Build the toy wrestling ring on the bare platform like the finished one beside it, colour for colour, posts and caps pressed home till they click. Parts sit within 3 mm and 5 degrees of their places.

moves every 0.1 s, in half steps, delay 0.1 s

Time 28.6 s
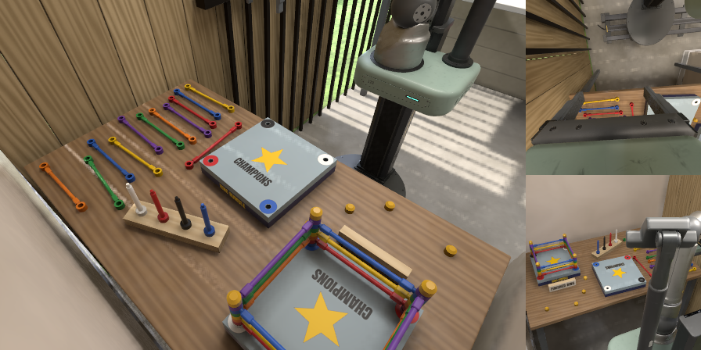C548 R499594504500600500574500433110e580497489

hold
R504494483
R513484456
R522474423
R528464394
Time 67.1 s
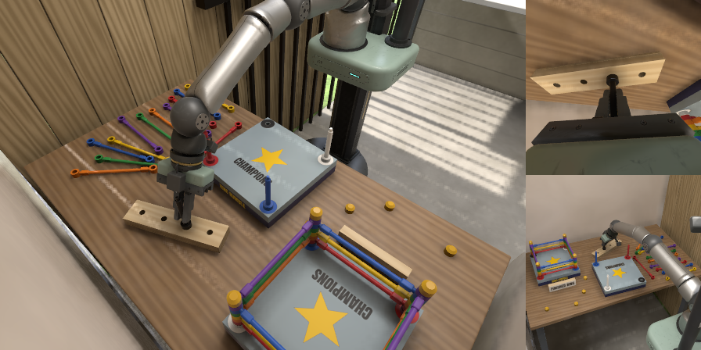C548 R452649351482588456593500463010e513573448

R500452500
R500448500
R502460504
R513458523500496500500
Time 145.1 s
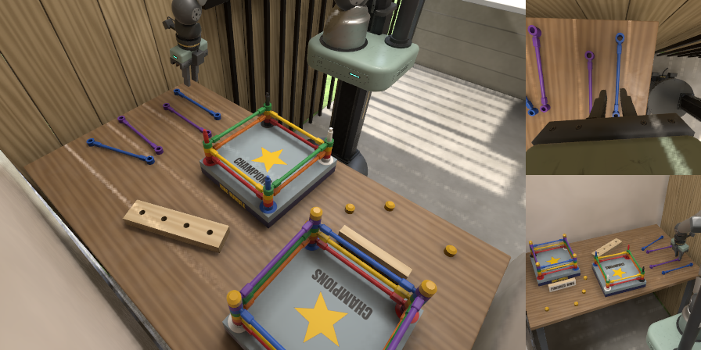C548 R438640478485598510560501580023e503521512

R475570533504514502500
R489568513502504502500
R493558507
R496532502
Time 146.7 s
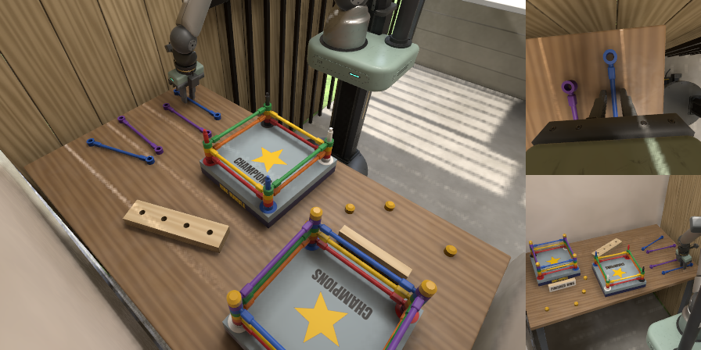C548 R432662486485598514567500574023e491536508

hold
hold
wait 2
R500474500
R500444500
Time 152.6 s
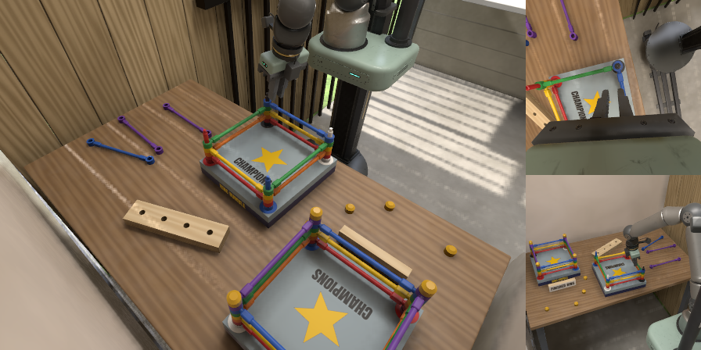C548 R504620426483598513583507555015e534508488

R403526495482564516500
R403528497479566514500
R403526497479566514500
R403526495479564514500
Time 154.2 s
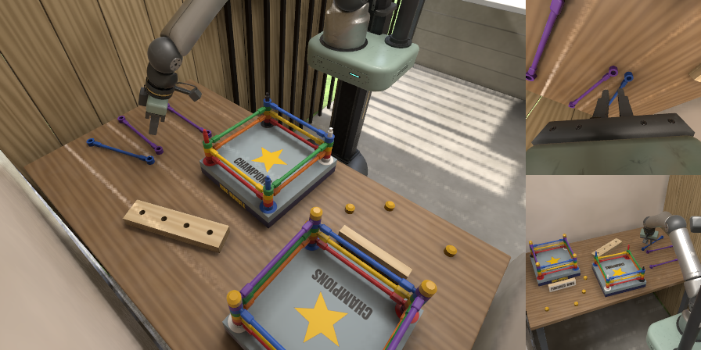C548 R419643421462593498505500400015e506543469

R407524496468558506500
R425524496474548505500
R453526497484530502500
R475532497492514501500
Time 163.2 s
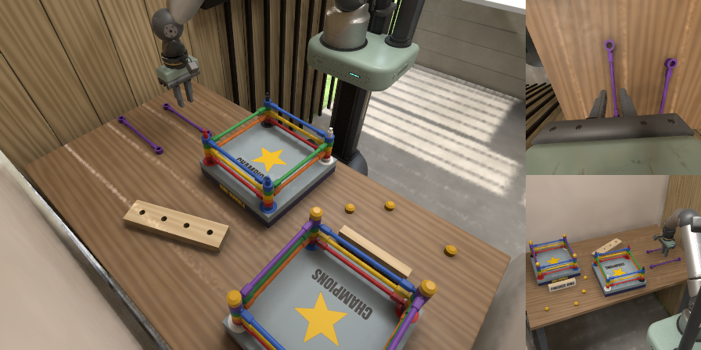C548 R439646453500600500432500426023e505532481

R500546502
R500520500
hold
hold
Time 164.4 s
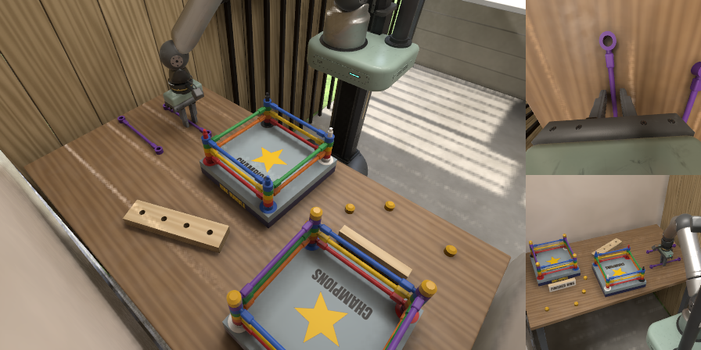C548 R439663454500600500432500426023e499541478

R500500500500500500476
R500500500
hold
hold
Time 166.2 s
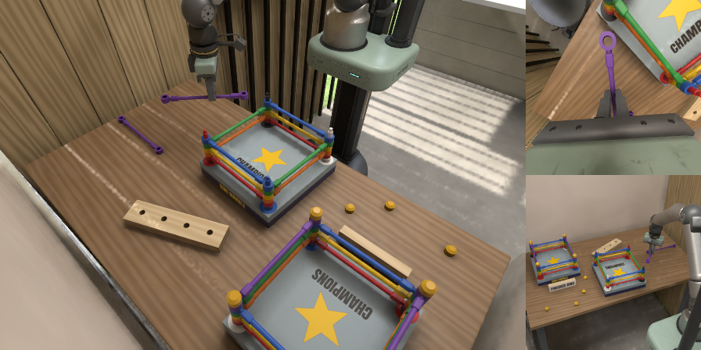C548 R465626436499600500512500401007e521516486

R573450450500432500500
R569456454500436500500
R553482466500452500500
R532514476500470500500
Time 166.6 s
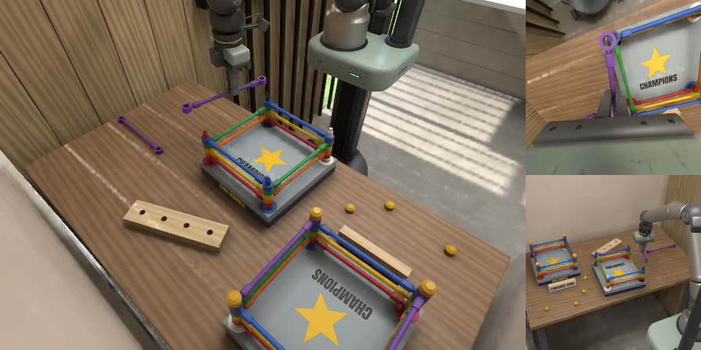C548 R481615425500600500559500420007e528511488

R515536488500486498500
R504542498
R500528502500500500500
R498510500
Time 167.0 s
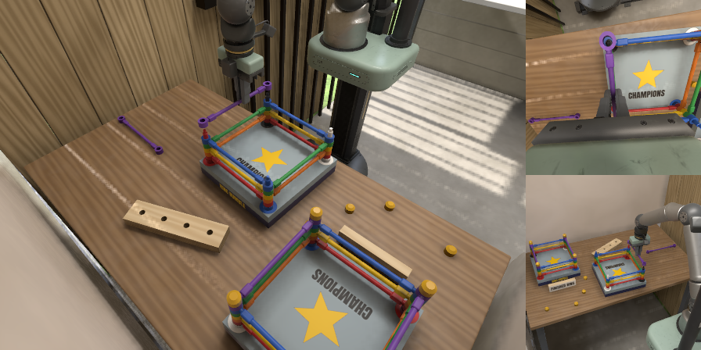C548 R486621422500600500570500429007e527512485

hold
hold
hold
R500508500
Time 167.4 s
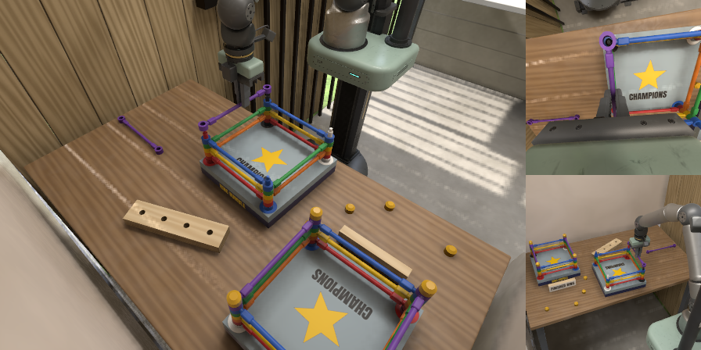C548 R485622422500600500570500429007e527513485

R502518500500498502500
R502522500
R500520500
R500522500
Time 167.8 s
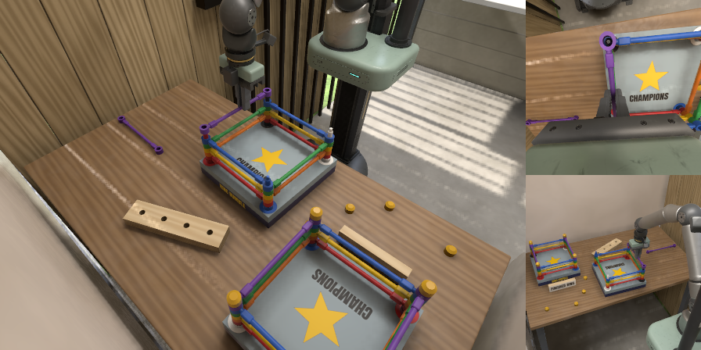C548 R486625422499600500571500430007e526514484

R500520500
R500512500
hold
hold
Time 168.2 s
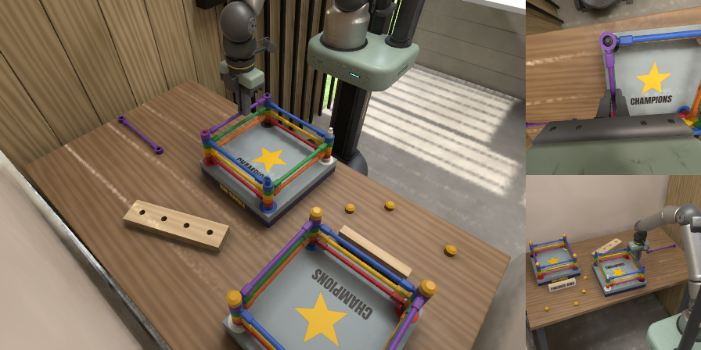C548 R486629422499600500571500429007e525515482

hold
R500500500500500500512
hold
hold
hold
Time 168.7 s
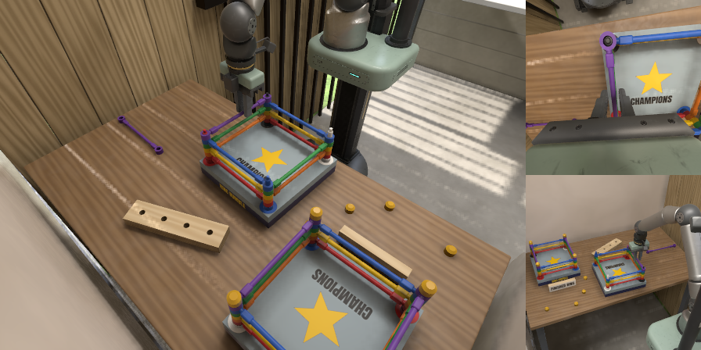C548 R486629422499600500571500429019e525515482

R500486500
R500462500
R500452500500502500504
R494458501500504500500
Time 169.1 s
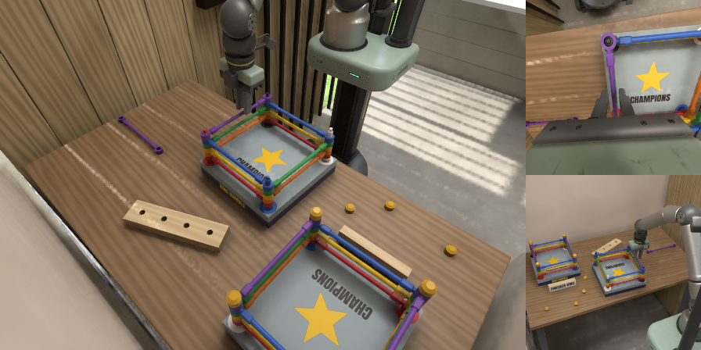C548 R486626422499600500571501429019e526514483

R472480503500514500500
R439506511498534500500
R409528518496550502500
R390540522494560503500
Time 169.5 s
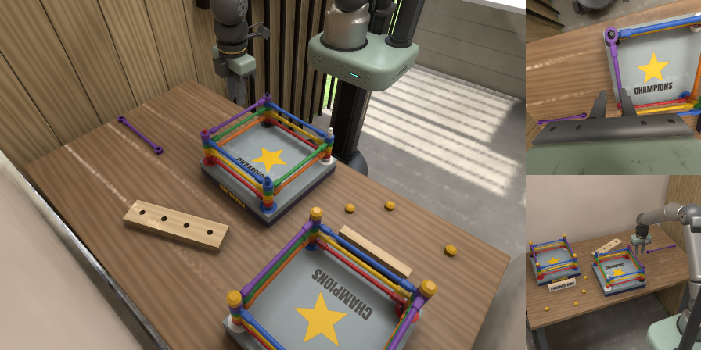C548 R479621423499600499561500421023e525514484

R382544523494564503500
R380546523494566503500
R382546521494566503500
R382546521494566501500
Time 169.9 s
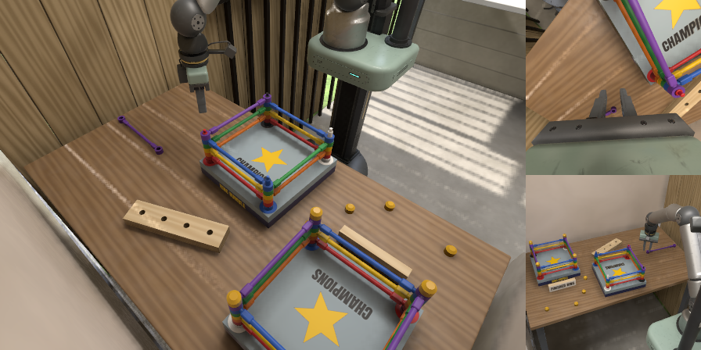C548 R454630428497600497517497401023e514524481

R380546523492566501500
R382544523492566501500
R382544521492566501500
R381546519492564501500
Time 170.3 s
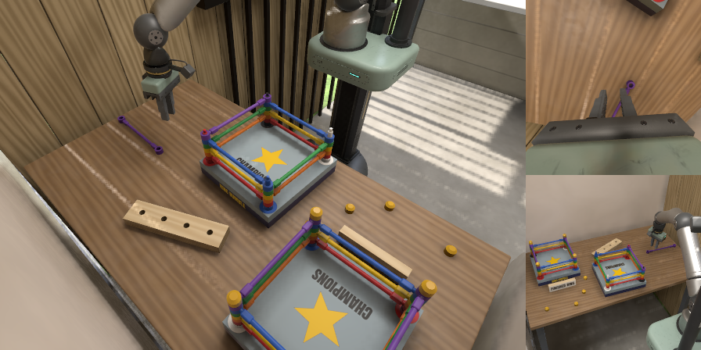C548 R427640433495600494467493406023e500541478

R401542519492554501500
R437538511494536501500
R468538504496518500500
R488544497
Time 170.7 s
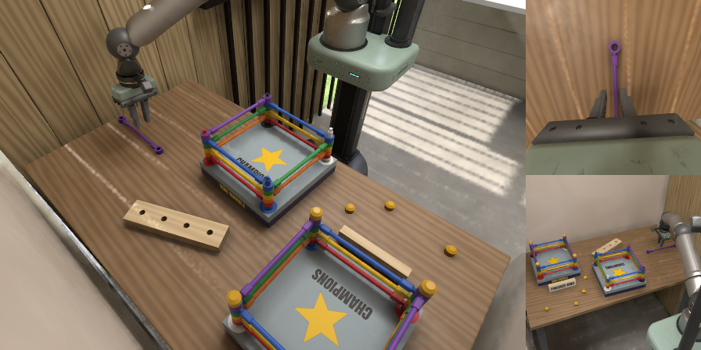C548 R407649437492599492433489427023e489562478

R496536498
hold
R500502500
hold
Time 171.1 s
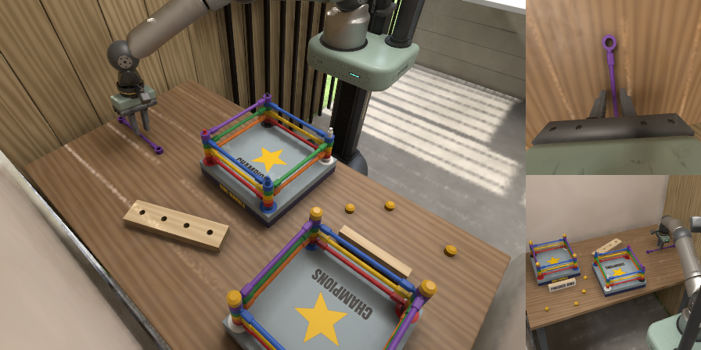C548 R405656437492599491431488428023e487568478

hold
R498512498
R498524498
R498530498
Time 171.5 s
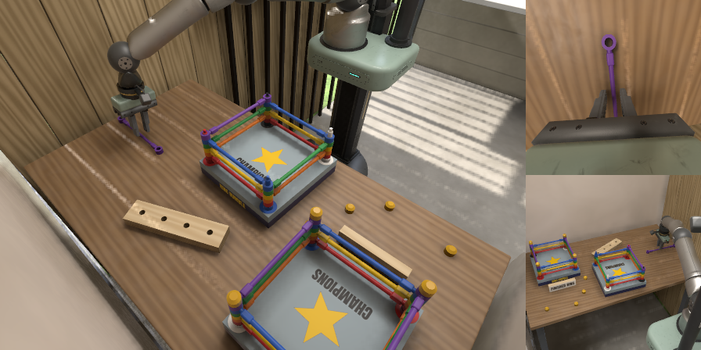C548 R405658437492599491431488428023e487569478

R498524498
R498514498
hold
R500500500
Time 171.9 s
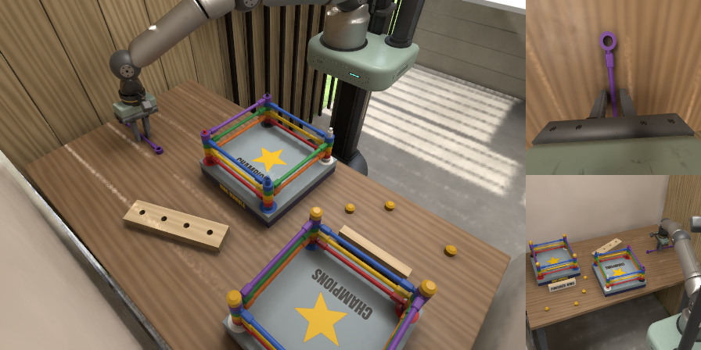C548 R404662436492599491431488428023e486573477

R500502500500500500476
hold
hold
hold
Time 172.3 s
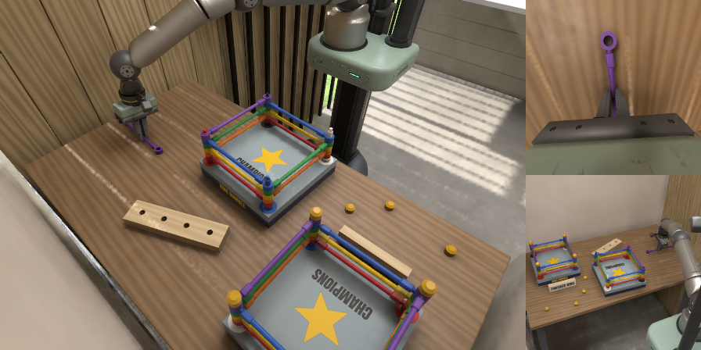C548 R404662436492599491431488428007e486573477

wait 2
R500474500
R500442500
R500406500
R502386500
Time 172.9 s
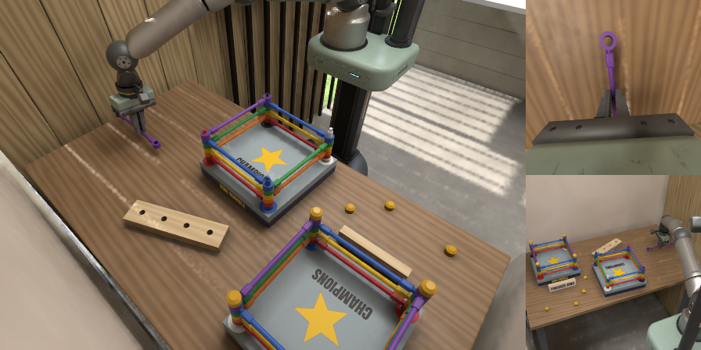C548 R404654436492599491431488428007e487569478

R510378497500496500500
R523384491500492500500
R552408476502482500500
R582436463504470500500
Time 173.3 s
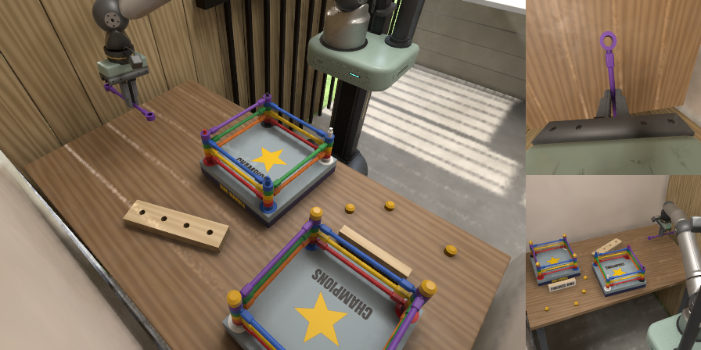C548 R408628435492599491435488425007e492554479

R603464452504462498500e556420494
R611482451504458498500
R613488449502456498500
R617488447502456498500
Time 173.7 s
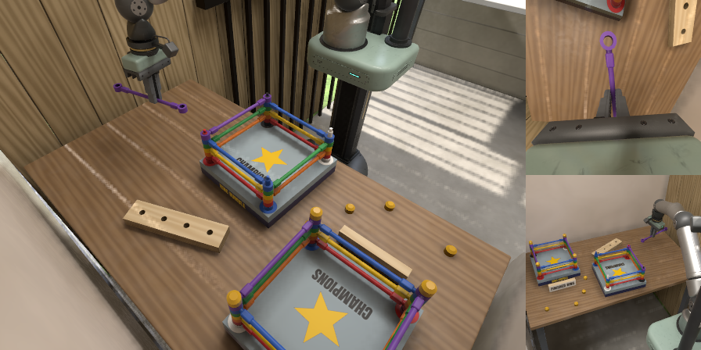C548 R431621425495599491460490409007e504536477

R615488449502458498500
R615490449502458498500
R615488449502458498500
R615488449500458498500
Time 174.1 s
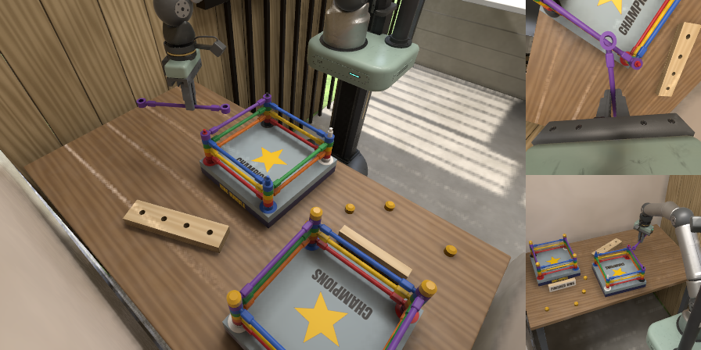C548 R454619415498600491487491401007e516525476

R613488449500456498500
R613488449500456498500
R615488447500458498500
R617488447500458498500
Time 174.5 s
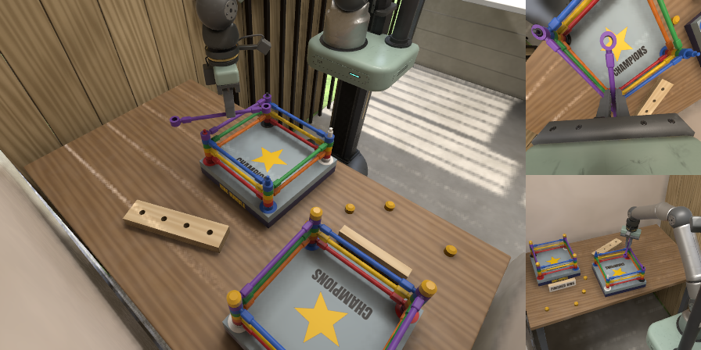C548 R482616402503600491524491403007e526519475

R617490449498458498500
R615488449498458498500
R613488449498458498500
R607494452498460498500
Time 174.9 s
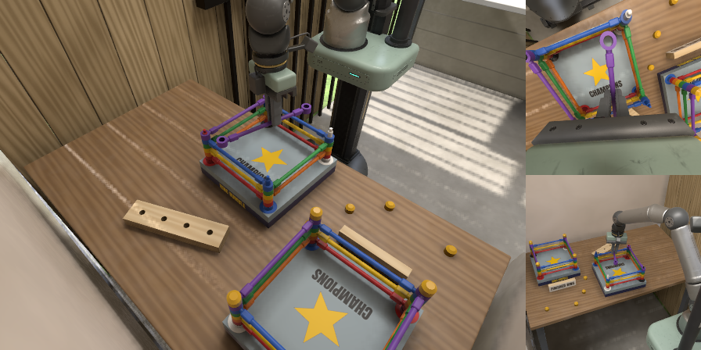C548 R508613391506599492554490417007e534517472

R581512465498470498500
R550532478498480500500
R521544490
R506544497
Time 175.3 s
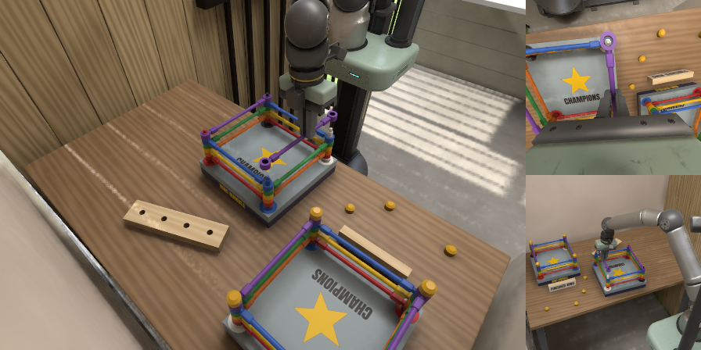C548 R523617384508599492570489429007e538518468

R500528500
hold
hold
R498500500
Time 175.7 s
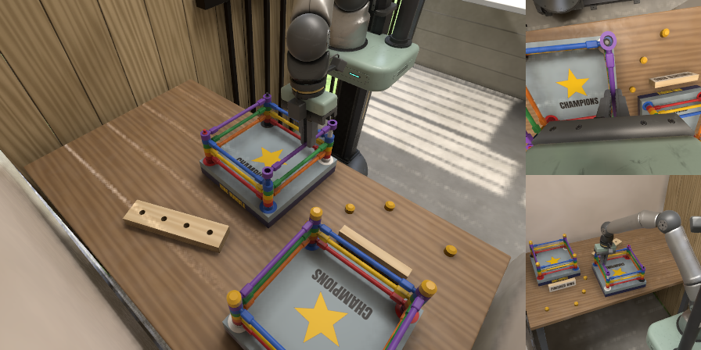C548 R524622384508599492570488429007e538520465

hold
hold
hold
R498500500
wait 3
R502508502
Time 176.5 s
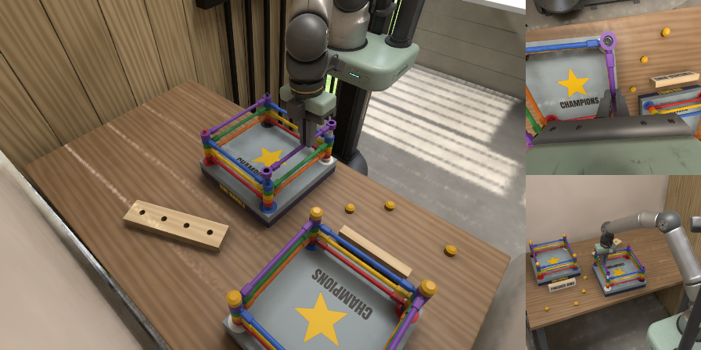C548 R523622384508599492570488429007e537520465

R502516502500498500500
R502522500
R500522500
R500522500
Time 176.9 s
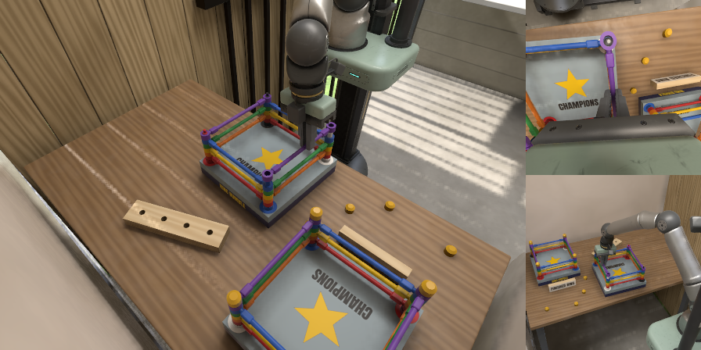C548 R524625384508599492570489430007e537521465

R500520500
R500512500
hold
hold
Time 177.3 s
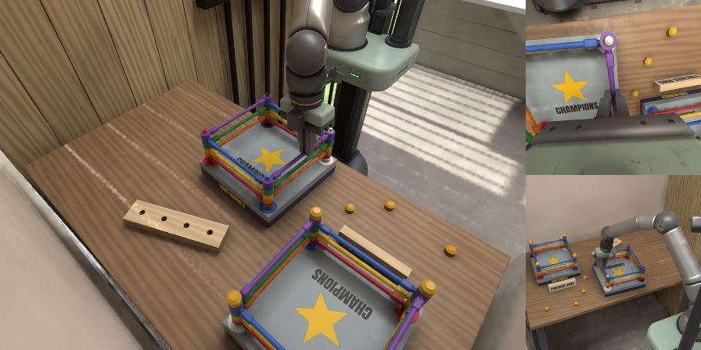C548 R524629384508599492570488430007e536523463

hold
R500500500500500500512
hold
hold
hold
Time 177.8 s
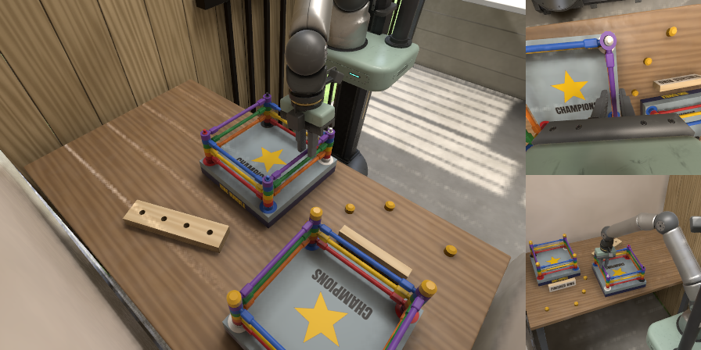C548 R524629384508599492570488430019e536523463

R500486500e497496508
R500460500e500486516
R498426500
R500396500
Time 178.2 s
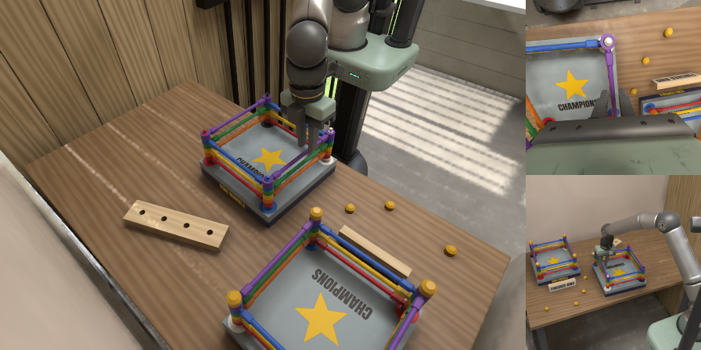C548 R523623384508599492570488430019e536522465

R501396492500500502522
R502416480502500502500
R502472464504500502500
R502542447504500504500
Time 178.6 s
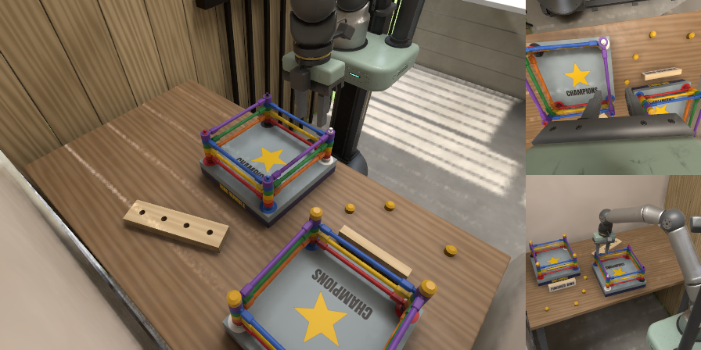C548 R524604382507599492570489430041e540516469

R503592437505498506500
R503610433505498506500
R503612435505500506500
R505612435505500506500
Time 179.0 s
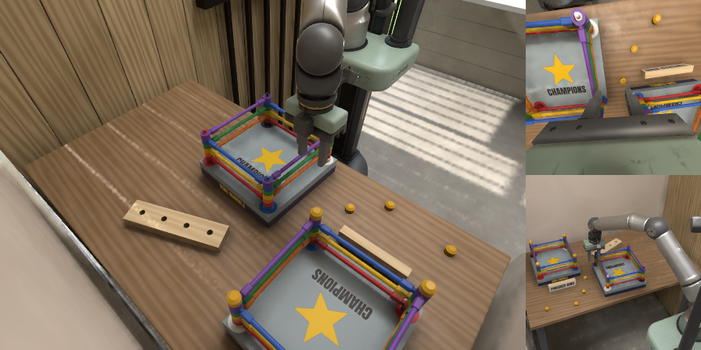C548 R524623367504600497571495430041e539530455

R504612441505498506500
R501612454502498504500
R501602470500500504500
R501578488
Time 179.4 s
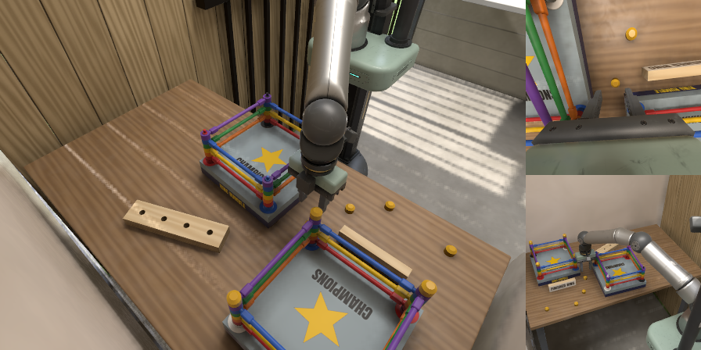C548 R525647356501600500572500430041e540554440

R502548498
R498520500
hold
R500500500
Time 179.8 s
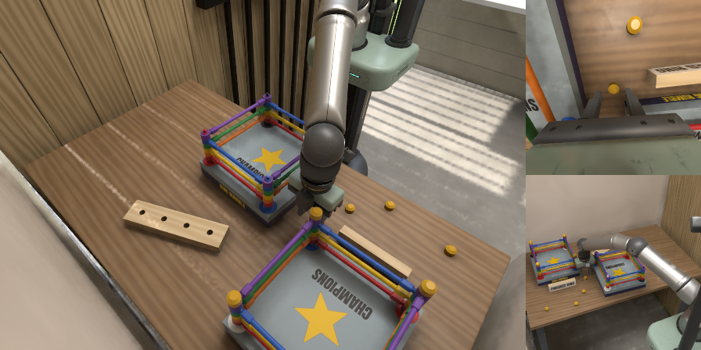C548 R525656355500600500572500430041e541561437

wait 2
R500514500
R500528500
R500534500
R500528500
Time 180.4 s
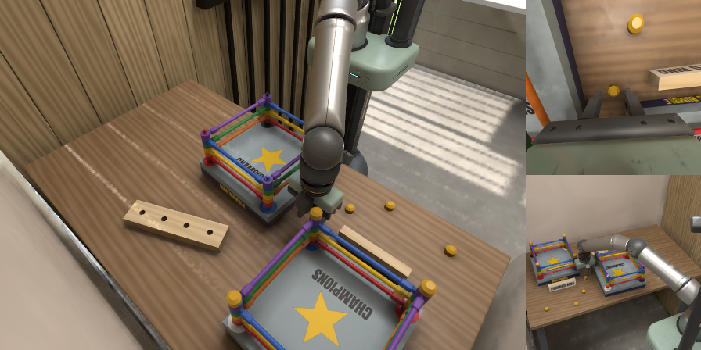C548 R525659355500600500572500430041e541563436

R500516500
hold
hold
R500500500500500498460
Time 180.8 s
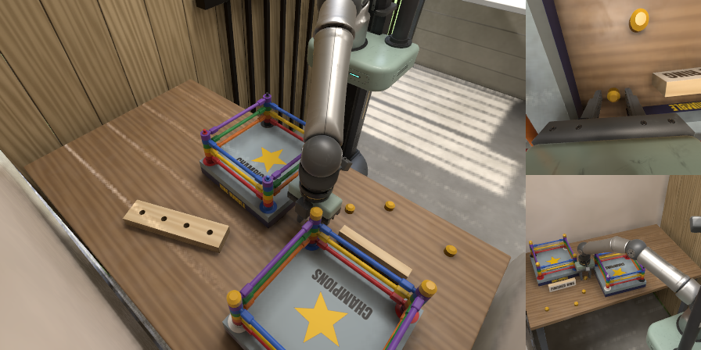C548 R525663355500600500572500430041e541566436

R500500500500500498460
R500500500500500500460
R502500500500500500490
R500500500500500500490
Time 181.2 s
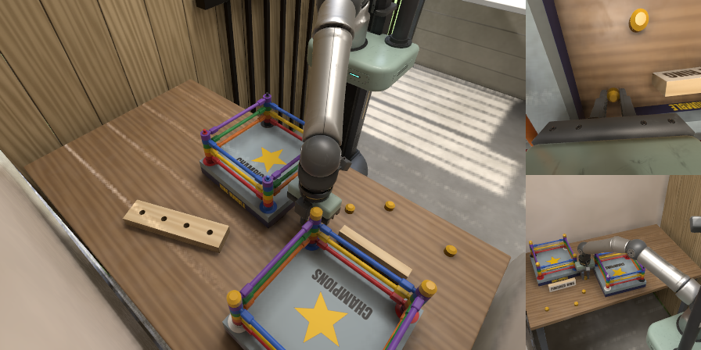C548 R525663355500600500572500430021e540566436

R500500500500500500490
hold
R500500500
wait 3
R500476500
R500454500
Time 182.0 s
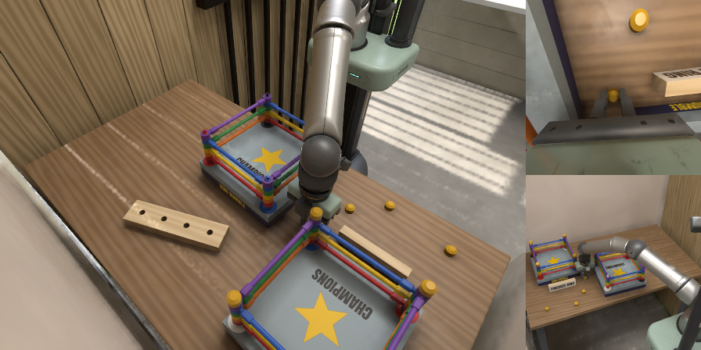C548 R525662355501600500572500430021e540566436

R500448500
R496452500
R487428508
R475398513500498500500
